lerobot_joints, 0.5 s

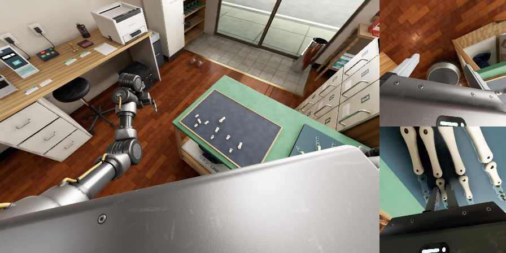R joints 99 107 -132 70 -57 8 121, 116 -787 29, 0 0 -100, 90 43 0, 18. L joints 38 -10 1 74 -21 -113 24, 614 154 70, 0 0 -100, 0 -100 0, 110. Torso joints 763. Base. Camera 116 -14 663, 50 -10 -86, -20 -98 0
{"right_j1.pos": 98.9, "right_j2.pos": 107.0, "right_j3.pos": -132.1, "right_j4.pos": 70.2, "right_j5.pos": -57.1, "right_j6.pos": 8.2, "right_j7.pos": 121.0, "right_grip.pos": 16, "left_j1.pos": 37.5, "left_j2.pos": -9.6, "left_j3.pos": 0.6, "left_j4.pos": 73.9, "left_j5.pos": -20.6, "left_j6.pos": -113.2, "left_j7.pos": 24.5, "left_grip.pos": 100, "t1.pos": 763.1, "forward.pos": 0.0, "left.pos": 0.0, "turn_left.pos": 0.0}

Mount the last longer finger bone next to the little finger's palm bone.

{"right_j1.pos": 95.4, "right_j2.pos": 108.7, "right_j3.pos": -123.4, "right_j4.pos": 72.8, "right_j5.pos": -62.1, "right_j6.pos": 6.2, "right_j7.pos": 119.7, "right_grip.pos": 16, "left_j1.pos": 37.5, "left_j2.pos": -9.6, "left_j3.pos": 0.6, "left_j4.pos": 74.0, "left_j5.pos": -20.6, "left_j6.pos": -113.2, "left_j7.pos": 24.5, "left_grip.pos": 100, "t1.pos": 763.1, "forward.pos": 0.0, "left.pos": 0.0, "turn_left.pos": 0.0}
